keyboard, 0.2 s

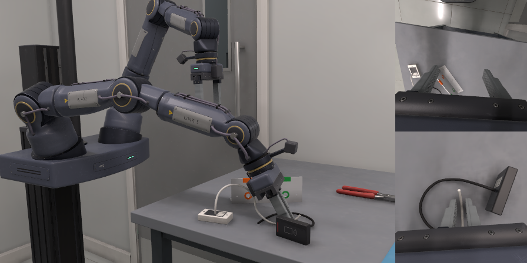R 195 338 856, 44 88 -16, -35 0 -94, 16. L 32 103 1191, 3 100 -6, 57 3 82, 82. Camera 1158, 0 15 99, 100 3 0

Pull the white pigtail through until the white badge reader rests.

R> a1 f1 x16 L> d6 f13 s3 k3 e3 l1 x40
